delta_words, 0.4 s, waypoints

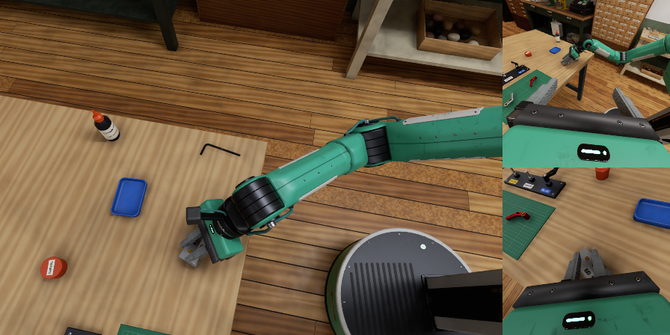R -123 664 96, -66 69 -29, -40 0 92, 22. L 142 413 -281, -24 39 89, 97 4 25, 110. Camera 701, 1 92 39, 100 -1 0

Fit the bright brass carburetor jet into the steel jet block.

R down 1 tipaway 0 close 7 L right 0 tipaway 0
